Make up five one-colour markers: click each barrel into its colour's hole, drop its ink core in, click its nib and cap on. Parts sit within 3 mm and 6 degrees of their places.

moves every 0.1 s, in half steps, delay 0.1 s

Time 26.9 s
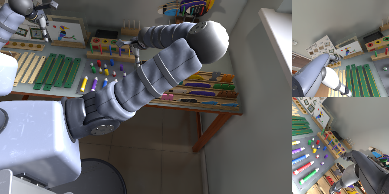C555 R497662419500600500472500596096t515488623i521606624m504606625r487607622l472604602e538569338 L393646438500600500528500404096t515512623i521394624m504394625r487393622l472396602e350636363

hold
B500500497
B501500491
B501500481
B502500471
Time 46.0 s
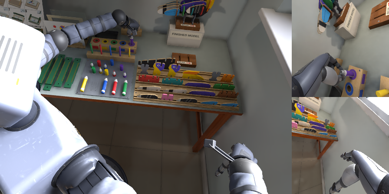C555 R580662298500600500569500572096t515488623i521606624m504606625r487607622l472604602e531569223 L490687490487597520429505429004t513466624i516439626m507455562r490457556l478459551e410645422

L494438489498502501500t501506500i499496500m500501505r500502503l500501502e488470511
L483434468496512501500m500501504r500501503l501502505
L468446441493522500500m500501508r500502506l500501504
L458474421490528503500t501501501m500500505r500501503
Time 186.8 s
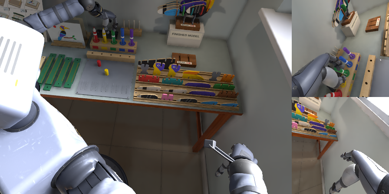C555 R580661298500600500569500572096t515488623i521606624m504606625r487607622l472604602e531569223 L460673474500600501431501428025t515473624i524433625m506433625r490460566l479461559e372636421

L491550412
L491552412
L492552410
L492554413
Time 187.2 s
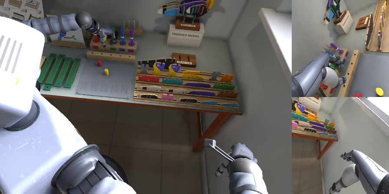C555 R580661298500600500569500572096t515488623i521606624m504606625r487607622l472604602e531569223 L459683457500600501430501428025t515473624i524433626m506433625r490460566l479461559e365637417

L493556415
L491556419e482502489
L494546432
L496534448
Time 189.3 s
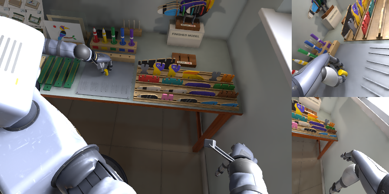C555 R580662298500600500569500572096t515488623i521606624m504606625r487607622l472604602e531569223 L456705434500600500430500428014t515470624i524441625m506440625r490460566l479461559e359642413

L494426545t501490498m500504499r500500497l501499497
L491426567500498500500m500505498r500500497l501499498
L488434584500496500500i499505499r500500497l501500498
L489442591500496500500r500500497l500500498
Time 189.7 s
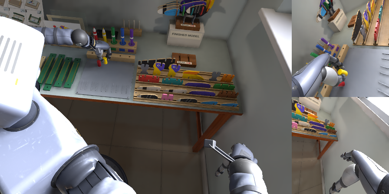C555 R580662298500600500569500572096t515488623i521606624m504606625r487607622l472604602e531569223 L455688447500600500431500427013t515468624i524441625m506440626r490460561l479460555e358635414

L487450595500496500500t501490497r500500497l500500498
L485454596501496502500i499505498l500500498
L486458598501496502500t501488496i499506498m500506497r500499498l500499498
L488460600503496500500r500499498l500499498
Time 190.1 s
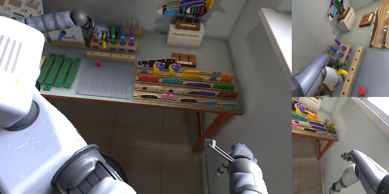C555 R580662298500600500569500572096t515488623i521606624m504606625r487607622l472604602e531569223 L452679465499600500433500426012t515468624i524441625m506440625r491460559l479460553e360634416

L486464601503496500500
L486466598503494500500r499499499l500499499
L490472583
L491480564e534492515
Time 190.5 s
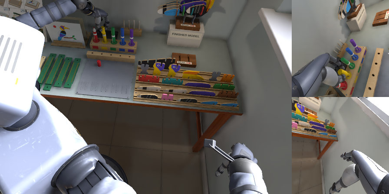C555 R580662298500600500569500572096t515488623i521606624m504606625r487607622l472604602e531569223 L449671488499600501436500423012t515468624i524441625m507440625r490459557l478458551e371635420

L495488539r500498499
L496494518
L499498506500498500500
hold
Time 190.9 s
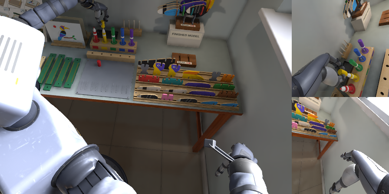C555 R580662298500600500569500572096t515488623i521606624m504606625r487607622l472604602e531569223 L448669494499600501436500423012t515468624i524441625m507440625r490457556l478458551e374633422

L500500500
hold
Lt502488497
hold
hold
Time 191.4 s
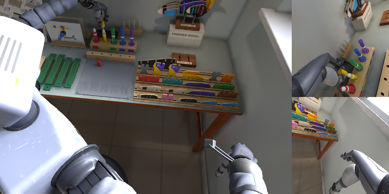C555 R580662298500600500569500572096t515488623i521606624m504606625r487607622l472604602e531569223 L448669494499600501437500423012t515468624i524441626m507440625r490457556l478458551e374633422

L498506501499500498500
L498512501496500495500
L497518500
L500522500
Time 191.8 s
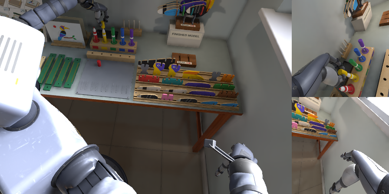C555 R580662298500600500569500572096t515488623i521606624m504606625r487607622l472604602e531569223 L448671494501600500437500423012t516468624i524441626m507440625r490457556l478458551e374634422

L500526500
L500528500
L500524500
L500520500t501492498i499505499m499504499
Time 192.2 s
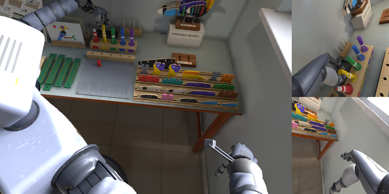C555 R580662298500600500569500572096t515488623i521606624m504606625r487607622l472604602e531569223 L448677494501600500437501423012t516468624i524441626m507440625r490457556l478458551e374636421

L500514500t500497499i500502499m500501499
Lt500501500i500499500m500499500
Lt500502500i500498500m501498500
L502494499t500503500i500496500m500497500
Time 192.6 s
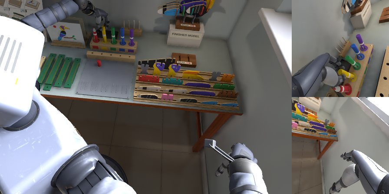C555 R580662298500600500569500572096t515488623i521606624m504606625r487607622l472604602e531569223 L448679494501600500437501423015t515469625i524440626m506439625r490457556l478458551e374637421

L500474497t500503500i500496500m500496500
L501458494501500502500t500494500i499506500m500505500r500503510l501503508
L500468497t500494500i499506500m500505500
L502488499500500503500t500494500i499507500l500502507
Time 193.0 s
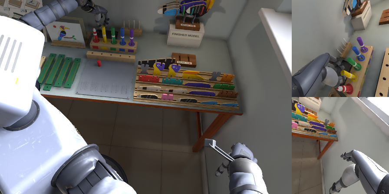C555 R580662298500600500569500572096t515488623i521606624m504606625r487607622l472604602e531569223 L448673493501600500437501423014t515469625i524440626m507439626r490459561l479460555e373635421

L500502500t500494500i500507500m500505500
L500506500i500506500m500505500
L500512500t500495500i500505499m500505500
L499516498t499495500i500503499m500506500
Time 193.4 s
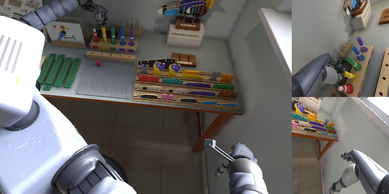C555 R580662298500600500569500572096t515488623i521606624m504606625r487607622l472604602e531569223 L448673493500600500437500423001t516462625i524448626m507445625r490460566l478461560e374635421

L499520498t500496499i500503499m500501500
L498528497t500492497i499506498m499502499r500499498l501499498
L497534500r500500497
L498540501498500501500l501500497
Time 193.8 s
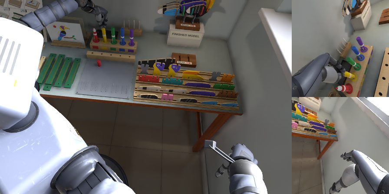C555 R580661297500600500569500572096t515488623i521606624m504606625r487607622l472604602e531569223 L448675493501600501437501423000t514459624i524451625m506451623r490460564l479460558e373636421

Lr500500497l500500498
L497540502
Lr500499498l500499498
hold
hold
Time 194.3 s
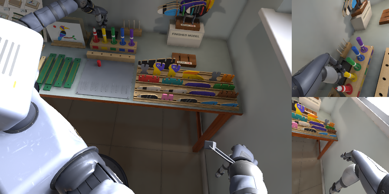C555 R580662297500600501569500572096t515488623i521606624m504606625r487607622l472604602e531569223 L448675493501600502437502422000t514457623i524451625m506450623r490459561l479460555e373636421

hold
hold
hold
Lr500499499
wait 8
L500516503
L500494500t502499500i499500500m501498502
L499474488t501507501i500492501m501491502r500501503l500500502
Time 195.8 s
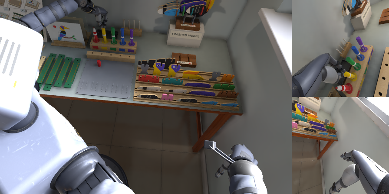C555 R580662298500600500569500572096t515488623i521606624m504606625r487607622l472604602e531569223 L448674493500600500437500423000t514458624i524451625m506449624r490458560l479460555e374636421

L496464465t501514501i500484501m501485502r500501505l500501504
L492484436t500515501i501483501m500486501l500501504
L490520417i500488499r500501503
L492548416i500495499
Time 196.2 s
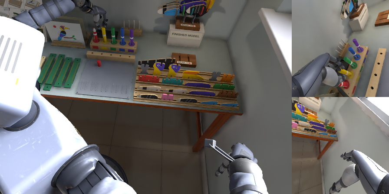C555 R580661298500600500569500572096t515488623i521606624m504606625r487607622l472604602e531569223 L447672481500600501437500423023t515472625i524434626m506434625r490460565l479461559e365633418

L492558420l500500501
L492562423
L492564423
L492564423
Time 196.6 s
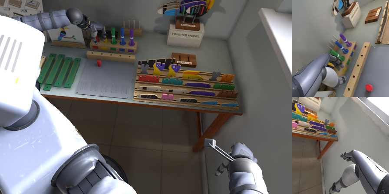C555 R580661298500600500569500572096t515488623i521606624m504606625r487607622l472604602e531569223 L445683466500600500437500423026t515474625i524433625m506433626r490460566l478461560e357632414

L491564429
L492556443
L495542456
L498526474
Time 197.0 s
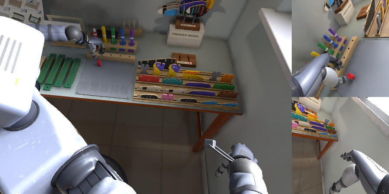C555 R580661298500600500569500572096t515488623i521606624m504606625r487607622l472604602e531569223 L444697452500600500437500423026t515474625i524433625m506433626r490460566l478461560e352632411

L498512487
L499504496
hold
hold
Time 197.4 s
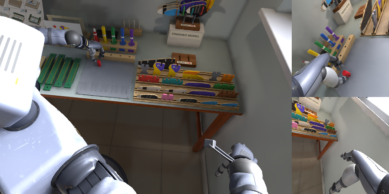C555 R580661298500600500569500572096t515488623i521606624m504606625r487607622l472604602e531569223 L443698450500600500437500423026t515474625i524433625m506433626r490460566l478461560e351632411

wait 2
L503526500e505504504
L503550500t500494500i500503501m500505500
L501542502t500493500i500504501
L500518500i500505500m500506500
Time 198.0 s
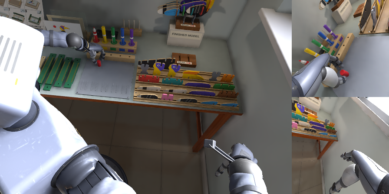C555 R580662298500600500569500572096t515488623i521606624m504606625r487607622l472604602e531569223 L444705450500600500437500423022t515471625i524434626m506435626r490460566l478461560e353634411

Lt500494500i500507500m500506500
Lt500499500i500507500m500501500
Li500506499m500500499
L498496501t501494498i499502499m500504498
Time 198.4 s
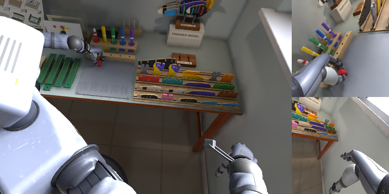C555 R580661298500600500569500572096t515488623i521606624m504606625r487607622l472604602e531569223 L444705450500600500437500423014t515468625i524440626m506439626r490460566l478461560e353634411

L497472510t501487496i499503498m500506498r500499499l501500498
L495442524t502486496i499504498m500506498r500500497
L491426544500498500500l501500497
L487424562500496500500t501489497i499506498m500506498r500500497
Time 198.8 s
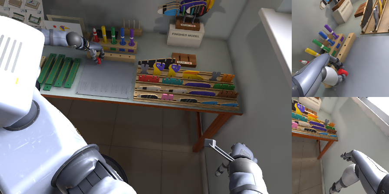C555 R580661298500600500569500572096t515488623i521606624m504606625r487607622l472604602e531569223 L443698453500600500437500423012t515467625i524440625m507439626r491460564l479461558e352631411

L484428575500496500500r500500497l500500497
L483434583500496500500
L482438586500494500500r499500497l500500498
L482442586500494500500t501488496m499507497r499500497l500499498
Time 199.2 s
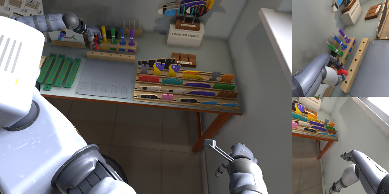C555 R580662298500600500569500572096t515488623i521606624m504606625r487607622l472604602e531569223 L439683470500600500439500420012t515467625i525440625m507439626r491460561l479461555e354629413

L481444587502494499500t501487496i498506498l500499498
L481450587t501486496m499508497r500499498l500499498
L484464575501496502500t501485496i498507498l500499498
L489478558501496502500r500499499
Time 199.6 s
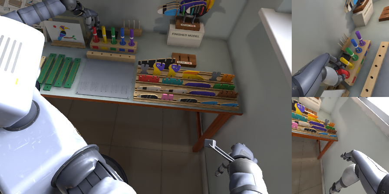C555 R580662298500600500569500572096t515488623i521606624m504606625r487607622l472604602e531569223 L436672486500600500442500418012t515467625i524440625m506439626r490460558l478460553e359630416

L494488535r500499499l500499499
L496494518
hold
Lm500508496r500498499
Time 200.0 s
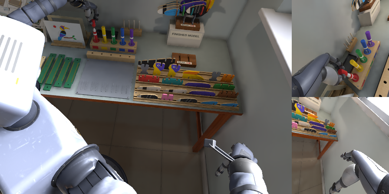C555 R580662298500600500569500572096t515488623i521606624m504606625r487607622l472604602e531569223 L434669495500600500443500418012t515466625i524440626m506440626r490459557l478458551e365631419

hold
hold
hold
L497506500
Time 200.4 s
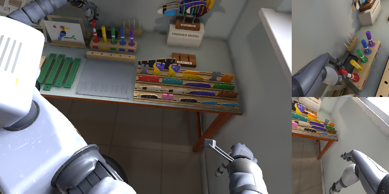C555 R580662298500600500569500572096t515488623i521606624m504606625r487607622l472604602e531569223 L434669495500600500443500418012t515467625i524440626m506440625r490457556l478458551e365631418

L497514500
L497520500
L500522500t500486496
L500524500
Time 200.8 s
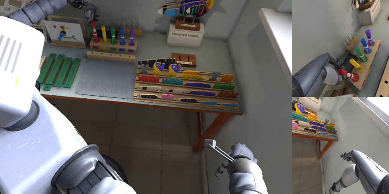C555 R580662298500600500569500572096t515488623i521606624m504606625r487607622l472604602e531569223 L434672495500600500444500417012t515467625i524440626m506440625r490457556l478458551e364632418

L500526500
L499526498
L502522499t501490497i499504499m500505498
L502512499t500496499i500501499m500502499
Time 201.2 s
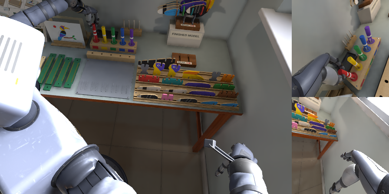C555 R580662298500600500569500572096t515488623i521606624m504606625r487607622l472604602e531569223 L434677495500600500444500417012t515467625i524441626m506440625r490457556l478458551e364633418

L500506500t500501500i500499500m500499500
Lt500502500i500498500m500498500
L500494500t500503500i500497500m500497500
L500474497t500504500i500496500m500496500
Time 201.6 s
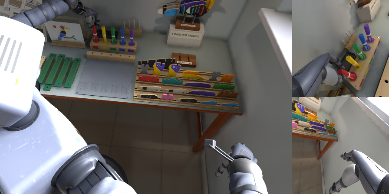C555 R580662298500600500569500572096t515488623i521606624m504606625r487607622l472604602e531569223 L434679495500600500444500417016t515469625i524439626m506438625r490457556l478458551e364634418

L502458496499498498500t501492499i500505500m500505500r500503510l501503509
L500468497t501492499i500505500m500505500
L502488499500500500500i500506500m500506500
L500502500t500495500i500507500m500506500l500500502
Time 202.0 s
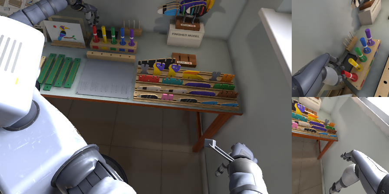C555 R580662298500600500569500572096t515488623i521606624m504606625r487607622l472604602e531569223 L434673494500600500444500417008t515464624i524441626m506441626r490460565l479461559e364632418

L501506502m500506500
L500512500t500496500i499507499m500506499
L499516498t500497499i499503499m500503499
L498520497t500495498i499504499m500502499l500500499
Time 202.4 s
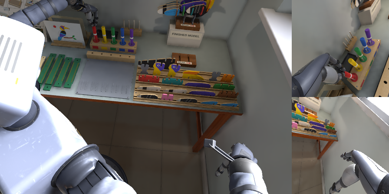C555 R580662298500600500569500572096t515488623i521606624m504606625r487607622l472604602e531569223 L434674494500600500444501417000t515460625i524448626m506448625r490460566l479461560e364633418

L499528498t500493498i499504499m500502500r500499498l501499498
L498534501m500501500r500500497l501500497
L498540501l501500497
Lr500500497
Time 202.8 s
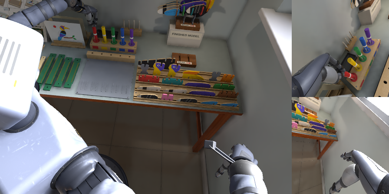C555 R580661297500600500569500572096t515488623i521606624m504606625r487607622l472604602e531569223 L434675494501600502444502417000t514458624i523450625m506450623r490459564l479461558e364633418

hold
L498540501t501495498r500499498l500499498
hold
hold
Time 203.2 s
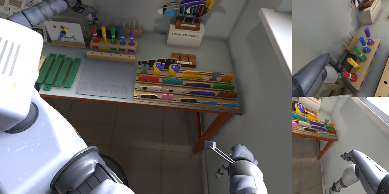C555 R580662297500600501569500572096t515488623i521606624m504606625r487607622l472604602e531569223 L434675494501600502444502417000t514458624i523450626m506450623r490459561l479460555e364633418

hold
hold
L500516503r499499499
L500492503t501497499i500501499m500499501r499500501l500500501e500486503
L496462495t501508500i502488501m500489502r500500502l500501503e490476500
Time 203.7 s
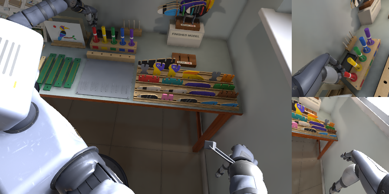C555 R580662298500600500569500572096t515488623i521606624m504606625r487607622l472604602e531569223 L434675494500600501444501417000t515458623i523450625m506450623r490459560l479460554e364632418

L489436478t500519501i501482500m500479502r500499504l500501504e478472494
L476434445t500519501i500480500r500499503l500501504e450466477
L464446419r500500502l500500502e429458463
L457460407m500496500
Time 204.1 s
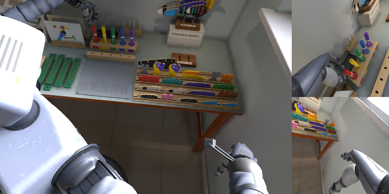C555 R580661298500600500569500572096t515488623i521606624m504606625r487607622l472604602e531569223 L431663486500600501444501417029t515475624i524431625m506430626r490458564l478461559e354625414

L457468407t500502500r500501501
L462478416
L470484430r500501501
L483492458
